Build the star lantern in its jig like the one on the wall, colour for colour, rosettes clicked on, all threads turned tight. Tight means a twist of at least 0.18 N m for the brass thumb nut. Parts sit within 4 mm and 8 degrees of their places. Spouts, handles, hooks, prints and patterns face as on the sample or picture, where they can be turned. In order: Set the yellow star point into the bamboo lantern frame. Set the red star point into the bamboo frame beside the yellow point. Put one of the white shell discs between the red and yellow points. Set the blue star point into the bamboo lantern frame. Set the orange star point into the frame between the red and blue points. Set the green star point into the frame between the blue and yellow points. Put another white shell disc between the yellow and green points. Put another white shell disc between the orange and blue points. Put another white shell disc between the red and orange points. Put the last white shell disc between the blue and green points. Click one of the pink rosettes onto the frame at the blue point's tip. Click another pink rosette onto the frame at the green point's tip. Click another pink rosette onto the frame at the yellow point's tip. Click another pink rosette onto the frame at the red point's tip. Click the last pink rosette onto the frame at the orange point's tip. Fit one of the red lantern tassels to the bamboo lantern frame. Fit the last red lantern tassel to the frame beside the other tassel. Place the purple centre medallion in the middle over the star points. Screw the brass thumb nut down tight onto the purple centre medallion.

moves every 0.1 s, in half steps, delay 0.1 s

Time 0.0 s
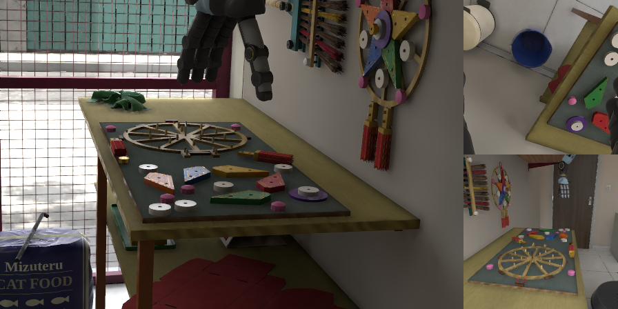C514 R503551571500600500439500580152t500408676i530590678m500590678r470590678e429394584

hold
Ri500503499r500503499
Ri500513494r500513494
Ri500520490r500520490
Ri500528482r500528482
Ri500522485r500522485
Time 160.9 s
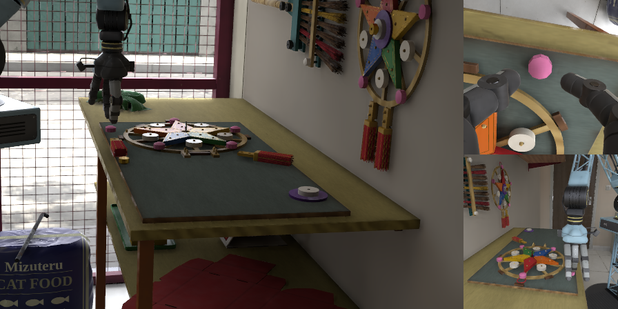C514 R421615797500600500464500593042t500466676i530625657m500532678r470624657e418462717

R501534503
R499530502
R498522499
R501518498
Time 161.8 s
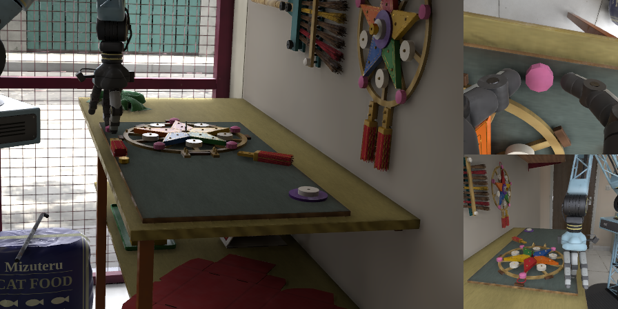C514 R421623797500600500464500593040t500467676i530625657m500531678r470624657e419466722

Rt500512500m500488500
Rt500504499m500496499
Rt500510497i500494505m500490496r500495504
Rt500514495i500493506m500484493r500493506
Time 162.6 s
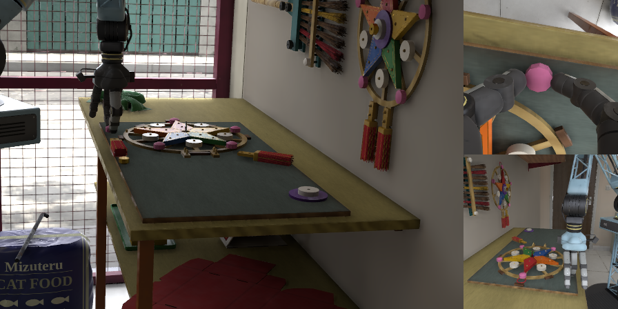C514 R422623797500600500464501593025t500473676i530614665m500521677r470614665e419466722

R499474502i500492505r500492505e505490480
R503456497502490501500t500511497i500492505m500487496r500492505e502482468
R510446492502476501500t500507498i500492505m500493498r500492505e502478457
R524452482500468500500t500506498i500492505r500492504
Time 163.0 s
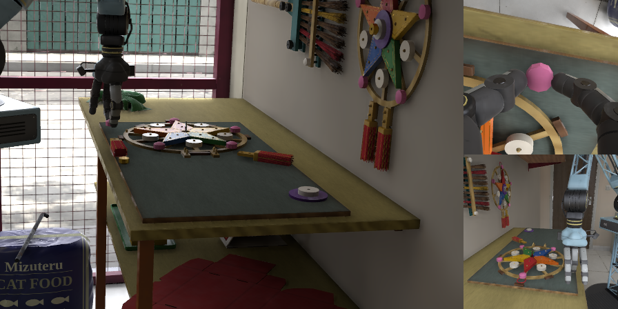C514 R422615796500600500457500590025t500473676i530605672m500522677r470604671e420463716

R539468472499464502500t500507498i500494503m500491497r500492504
R547488465499462502500t500509498i500497501m500488496r500493504
R550502464500462500500t500510497i500499500m500486495
R540514470500468500500t500511497i500497501m500484495
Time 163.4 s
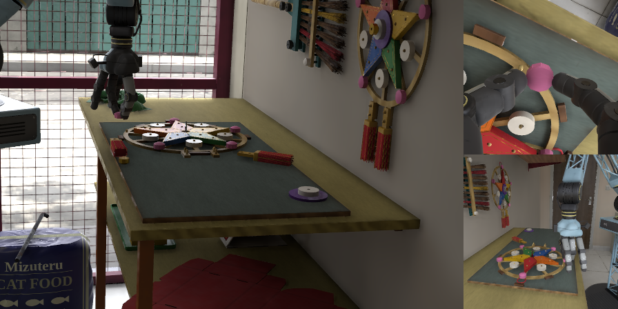C514 R431611790500600500435499576025t500474676i530599675m500522677r470596676e425461707

R523526484500478500500t500512496i500496502m500482493
R507528494500488500500
Rt500510497i500497501m500486495r500499500
Rt500506498m500492497
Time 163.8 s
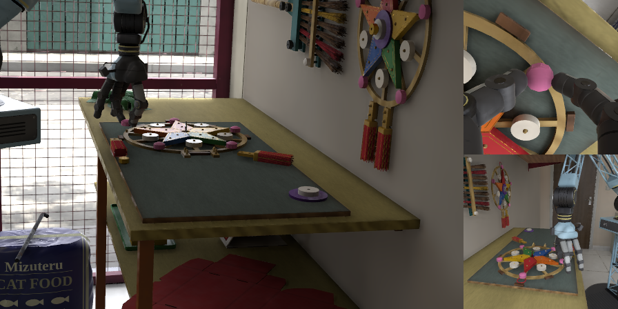C514 R434616788499600500427499568025t500474676i530595676m500522677r470595677e429464707

Rt500505498m500494498
Rt500505499i500501500
R502502501498500499500r500501500
R502506501497500497500
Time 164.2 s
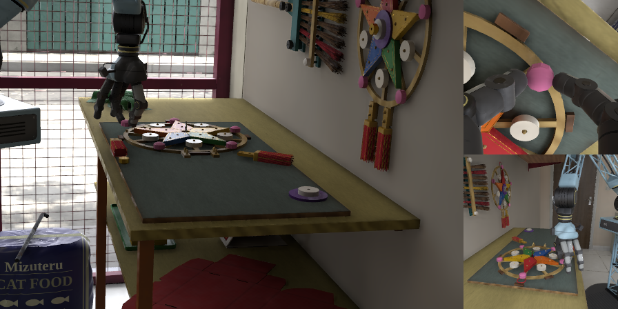C514 R434616788500600500427500569026t500473676i530595676m500523677r470594676e429464707

R501510503495500496500
R499512502
R500514500
R501516498
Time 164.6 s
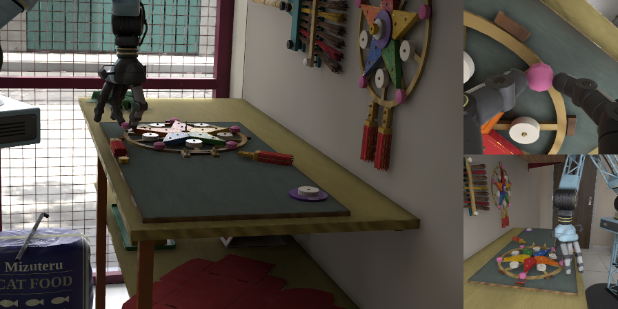C514 R434618788502600498427503569026t500473676i530595676m500523677r470595676e428465710

R500516500
hold
R500504500
hold
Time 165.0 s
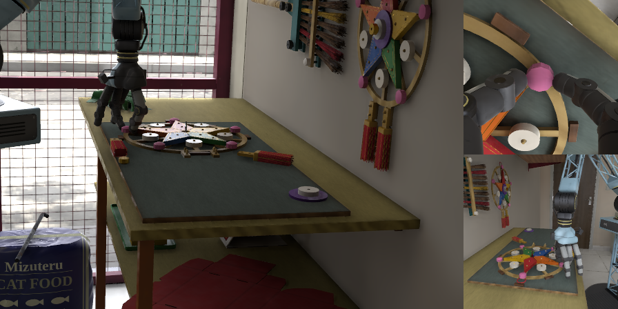C514 R434620788502600498427503569026t500473676i530595676m500523677r470595676e429466711

hold
hold
R500506500t500508497i500502499m500488496r500502499
R500514500t500510496i500501499m500485495r500501499
R500518500t500512496m500483494
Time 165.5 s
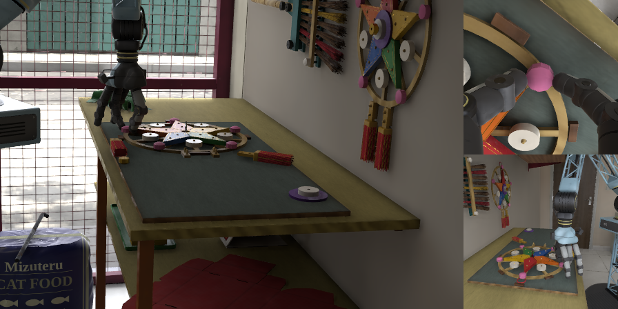C514 R434621788502600498427503569025t500474676i530596676m500522677r470596676e429466712

R500520500t500514495i500499500m500480493r500499500
R500520500t500516495m500477492
R500516500t500519494m500474490
R500510500t500521493m500471488
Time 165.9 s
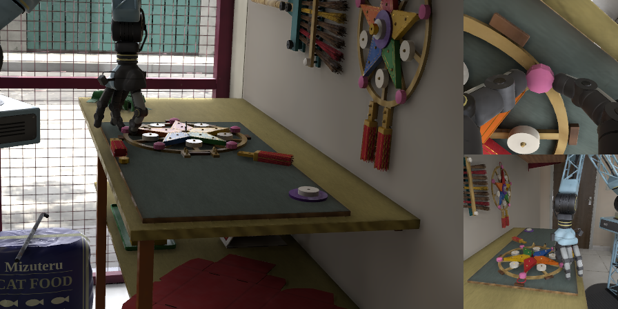C514 R434622788502600498427503569024t500474675i530595676m500522676r470595676e429467712

R501504498t500523491m500468486
R501498498
R501494498t500517494m500475490
Rt500506498m500491497
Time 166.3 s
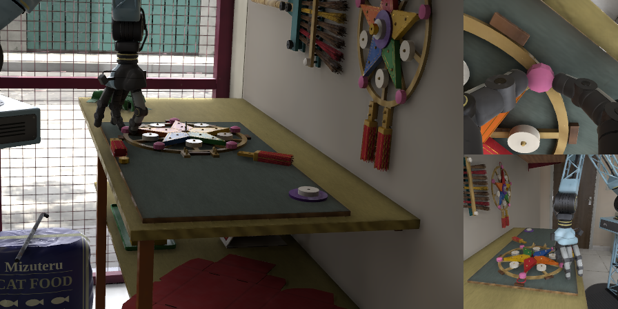C514 R434621788502600498427503569024t500475675i530595676m500522677r470595676e429466712

R500496500t500499500m500499500
Rt500499500m500500499
Rt500499500m500500499
Rm500500499
Rt500498500m500502500
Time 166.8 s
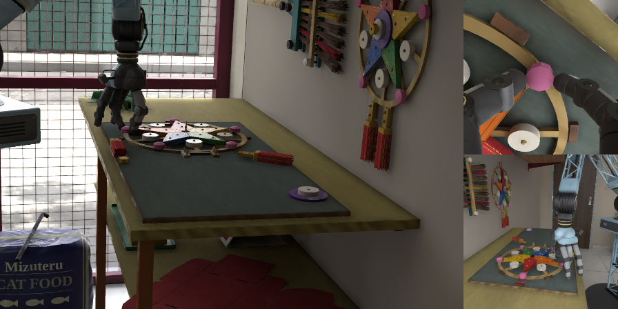C514 R434621788502600498427503569030t500471675i530595676m500525677r470595676e429466712

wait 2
Ri500510495m500502501r500510495
R498496499t500498500i500519489m500503501r500519489
R498478499500498500500t500496500i500520488m500505501r500520488
R500460496500496500500i500518487r500519488
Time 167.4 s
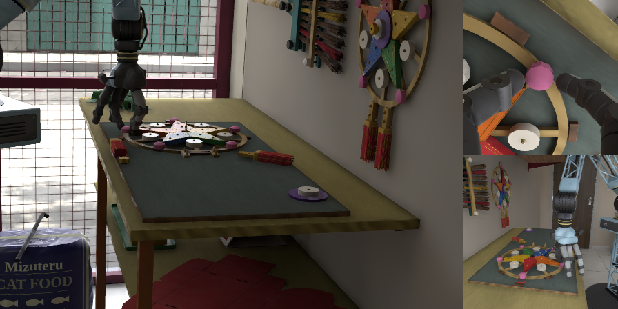C514 R434619788502600498427503568035t500469676i530611667m500528677r470611667e428465711

R501452478500484500500i500511492r500513491
R501458461500472500500i500508494r500508494
R498470446499464502500i500505496m500501500r500504496
R498482442499462502500
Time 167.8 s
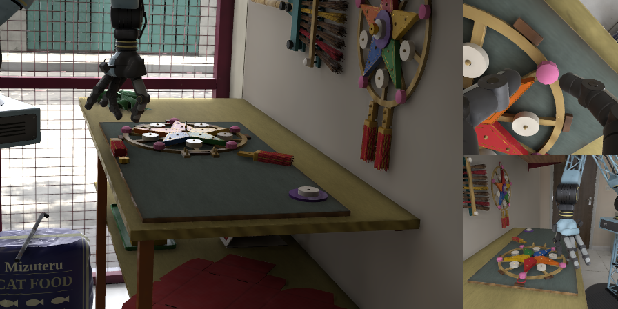C514 R434611781502600499417503555040t500467676i530623658m500530678r470623658e426460701

R498492442499462502500
R499496440499462502500i500501499
R497498439499462502500e511490448
R499500440501462503500r500501500e509492447
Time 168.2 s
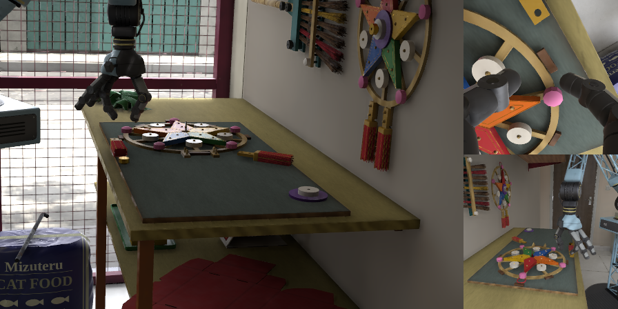C514 R434609769502600499405502530041t500467676i530624657m500531678r470624657e426456691

R499500440501462503500e506490450
R499500440499462502500e500490452
R499500440499462502500
R499504440499462502500
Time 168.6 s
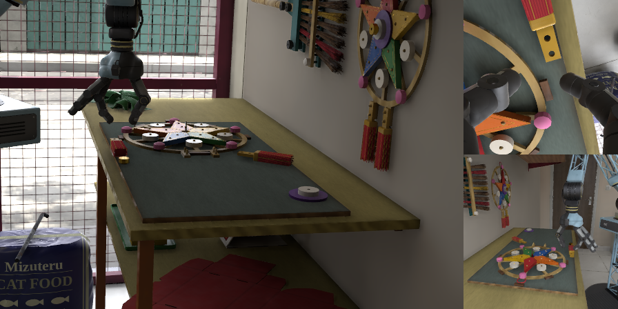C514 R433610757501600500400501503041t500467676i530624657m500531678r470625657e427454680

R497506439499462502500
R497510444500464500500
R499518455500472500500
R499524469500482500500
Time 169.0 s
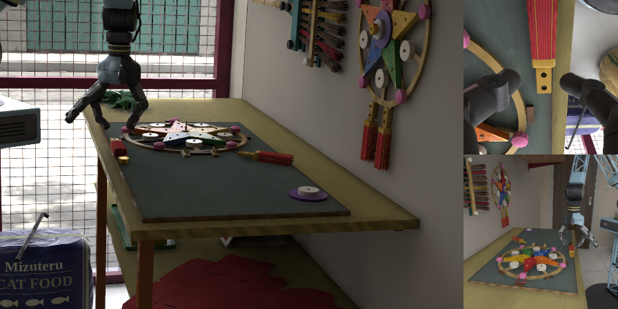C514 R433612746501600500402501479041t500467676i530624657m500531678r470625657e427453673

R500518485499492502500
R500506496
R500500500500500500500
hold
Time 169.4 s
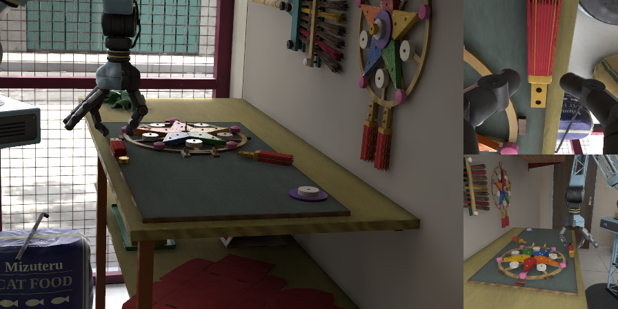C514 R433614744500600500403500475041t500467676i530624657m500531678r470625657e429454672

R500500500
R500510500
R500528500
R500538500
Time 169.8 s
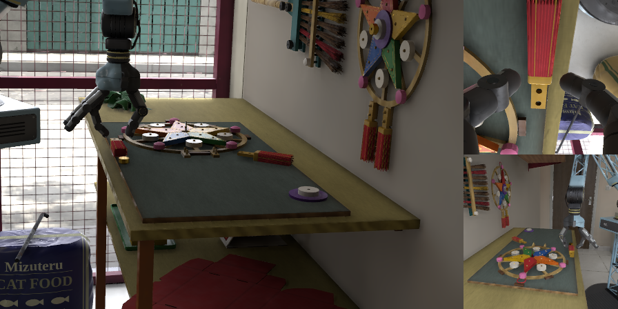C514 R433616744500600500403500475041t500467676i530624657m500531678r470625657e430455674

R498536499
R498522499
R498510499
hold
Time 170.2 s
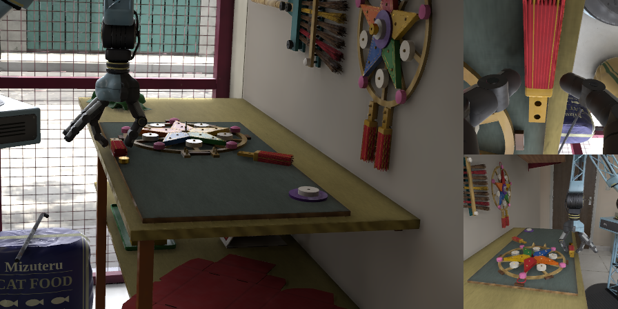C514 R433622744500600500403500475041t500467676i530624657m500531678r470625657e433458678

hold
Rt500503500m500497500
Rt500506500m500494500
Rt500510500m500491500
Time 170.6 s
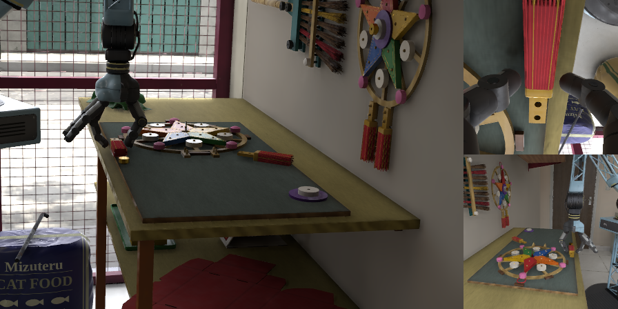C514 R433622744500600500403500475036t500469676i530624657m500528678r470625657e433458678

Rt500511500m500489500
Rt500503499i500499501m500495498r500499501
Rt500508497i500495504m500486495r500496504
Rt500514494i500493506m500477490r500492507
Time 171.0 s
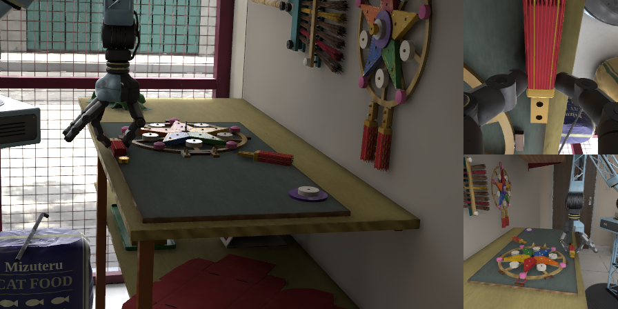C514 R433622744500600500403500475025t500474676i530623658m500522677r470624658e433458678

Rt500516494i500492506m500476490r500491507
R500490500t500516494i500492506m500476490r500492507
R502470501i500492506r500492506
R516452494i500492505r500492505
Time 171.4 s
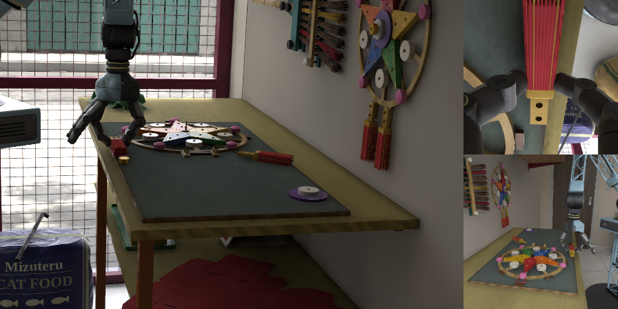C514 R433619744500600500403500475023t500475675i530614665m500522677r470614666e431456676

R542442484i500492505r500492505
R570448473i500492505r500493504
R591466465i500492505r500492504
R600486460i500492504r500493504
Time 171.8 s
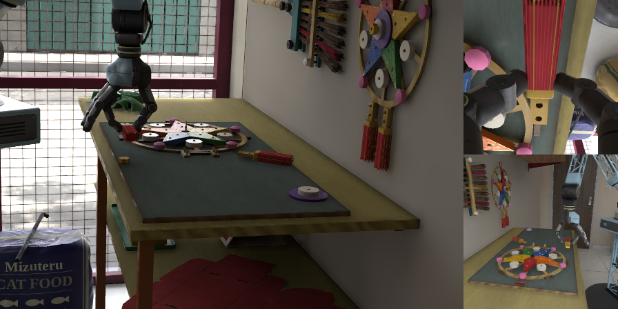C514 R445609739500600500403500475023t500475675i530604671m500522677r470604672e429454664

R605498458i500492504r500493504e538524447
R605500458i500493504r500494503
R605502458
R600506460
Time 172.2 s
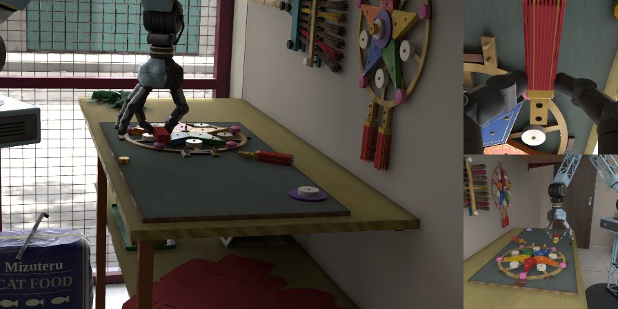C514 R467609731499600500403499475023t500475675i530596676m500522677r470597676e437459653

R590510467
R570520473
R541532484
R516534494
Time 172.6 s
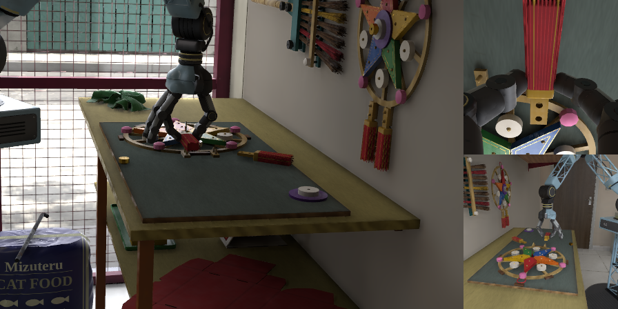C514 R481613725499600500403499475023t500475675i530595677m500522677r470596676e444465649

R504520500
hold
hold
hold
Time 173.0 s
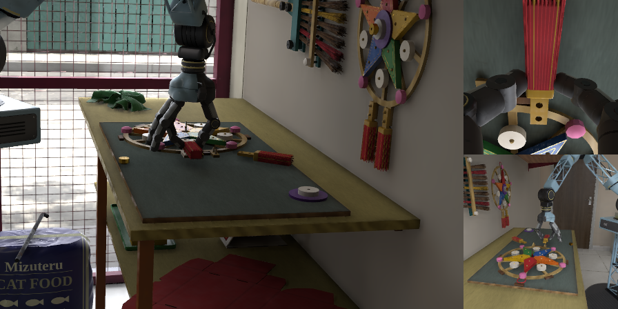C514 R482615725500600500403500475023t500475675i530595677m500522677r470596676e445466650

R500506500
R500510500498502499500
R500514500
R500512500498502499500
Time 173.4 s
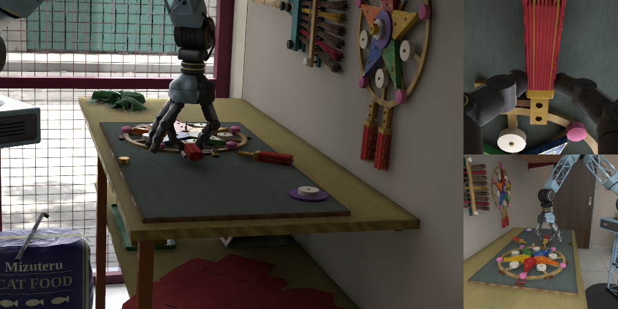C514 R482617725500600499403500476023t500475675i530595677m500522677r470596676e446467651

R500512500
R500512500
R500516500
R500518500
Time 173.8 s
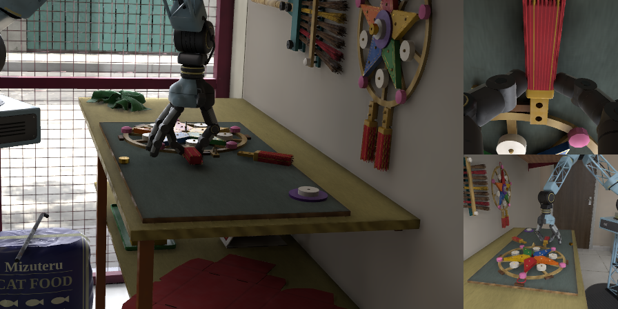C514 R482620725500600499403500476023t500475675i530595677m500522677r470596676e447468652

R500514500
hold
hold
hold
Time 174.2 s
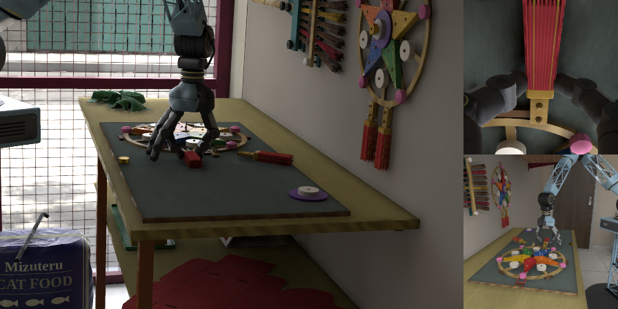C514 R482622725500600499403500476023t500475675i530595677m500522677r470596676e448469653

hold
Rt500508498m500488496r500499500
Rt500501500m500499500r500501500
Rt500499500m500501500r500501500
hold
Rt500499500m500500499r500499500
Rt500499500m500501500
Rt500497500m500502500
Rm500502500
hold
Ri500514492m500502500r500514492
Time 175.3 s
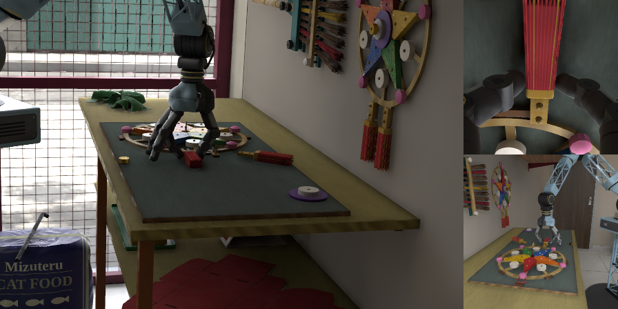C514 R482622725500600499403500476031t500471675i530595677m500526677r470595676e448469653

R500488500t500497500i500522487m500505500r500517491
R500466500t500496501i500523486m500505501r500517490
R505452503500510500500i500516489r500515489
R513456501500526500500i500510492r500513490
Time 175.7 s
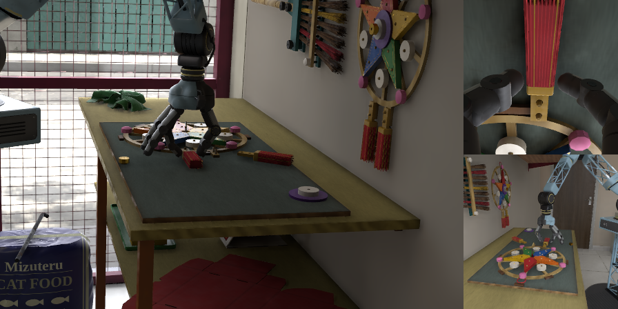C514 R482618725501600499403500476038t500468676i530617664m500530678r470612667e445466652

R520468505500536500500t500499500r500510492
R524478505500538500500i500503497e492494503
R526484505500540500500i500502498r500502498e499500506
R529490504500540500500i500502498e499500511
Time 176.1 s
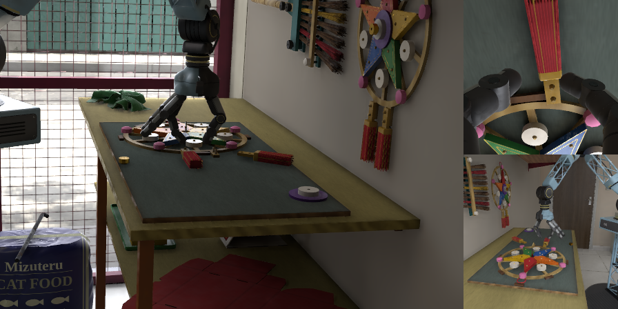C514 R486611726500600499400500501040t500467676i530622659m500531678r470624658e443464653

R531492505500540500500i500504496e500498515
R530494507500540500500
R531496505500538500500
R530496507501538498500
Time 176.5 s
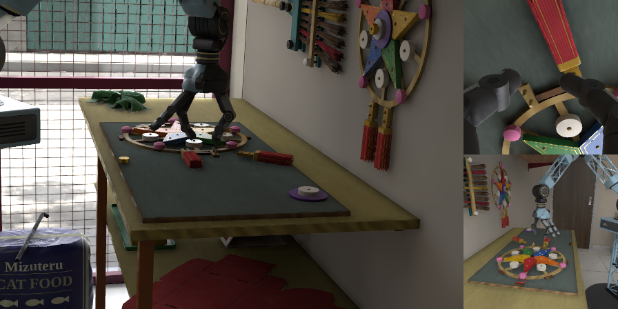C514 R492610727500600499404500529040t500467676i530622659m500531678r470624657e443465656

R529496504501538498500
R530498507501540498500
R531500505500540500500
R530500507500540500500
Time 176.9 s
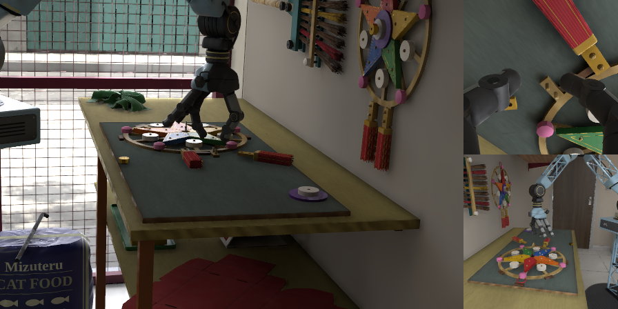C514 R498609728500600499416500555040t500467676i530622659m500531678r470625657e444465660

R531500505500538500500
R531500505501538498500
R531500505501540498500
R528500506500540500500
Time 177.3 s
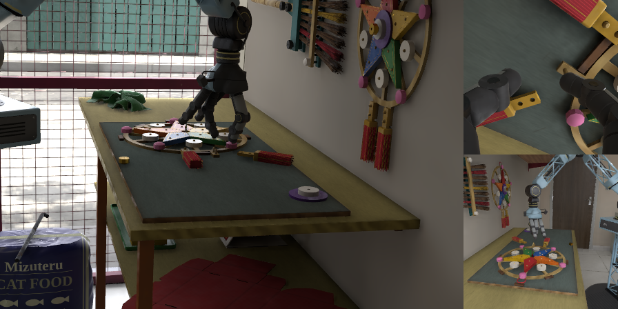C514 R504609729500600500434500575040t500467676i530622659m500531678r470625657e445466664

R530500507500538500500
R531500505500538500500
R531498505501540498500
R531500505501540498500
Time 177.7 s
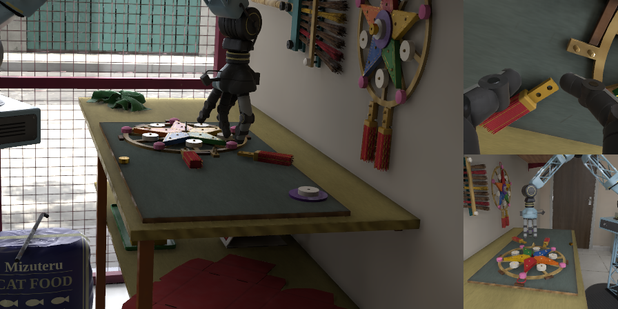C514 R510609731499600500458500591040t500467676i530622659m500531678r470625657e447468668

R531500505500538500500
R529502504500538500500
R530500507500540500500
R530502507500540500500e510512516
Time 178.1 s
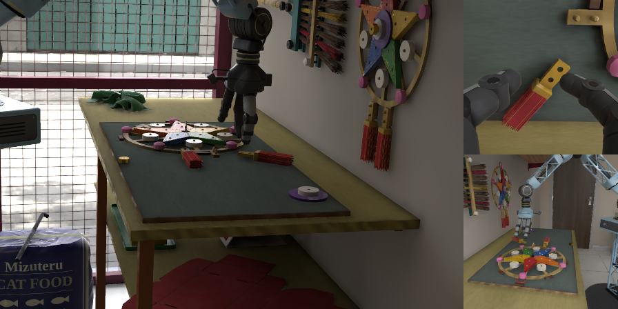C514 R516610732500600500485500599040t500467676i530622659m500531678r470625657e449470672

R532502508500538500500e511512514
R531504505501538498500e510512518
R528504506501540498500e509510519
R529506504498540499500
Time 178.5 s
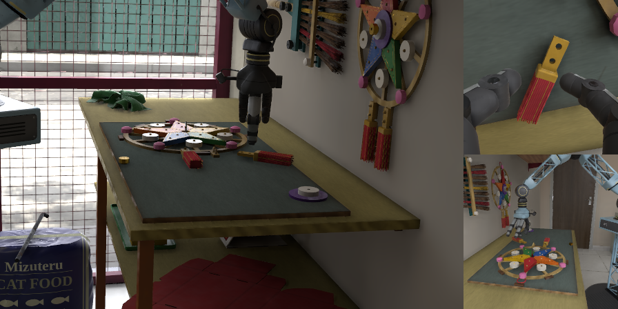C514 R523610733500600501513499599040t500467676i530622659m500531678r470625657e451472675

R527512504500534500500
R522520504500524500500
R514520504500514500500
hold
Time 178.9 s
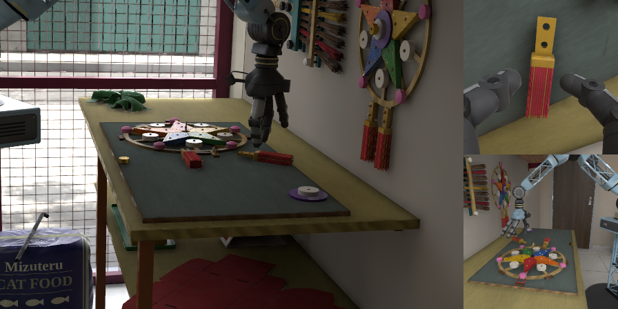C514 R528613734499600500534500594040t500467676i530622659m500531678r470625657e454476679

R502502501
R500498500501500498500
R500500500
hold
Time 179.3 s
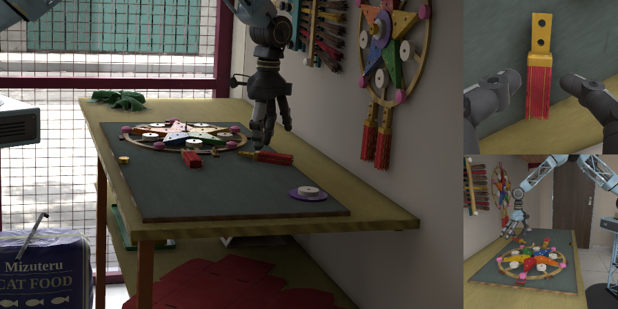C514 R528614735500600501536500593040t500467676i530622659m500531678r470625657e454476679

R498502499
R500518500
R501536498
R501540498
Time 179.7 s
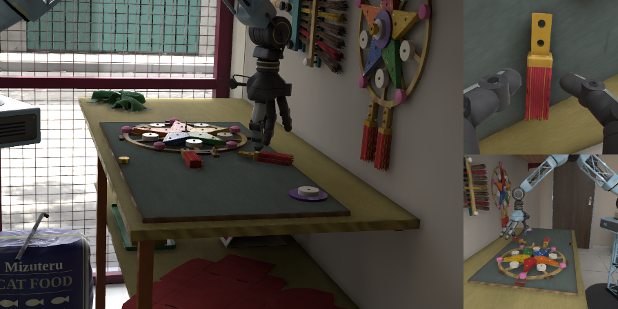C514 R528616734500600501536500593040t500467676i530622659m500531678r470625657e455478679

R500532500
hold
R498506499
hold
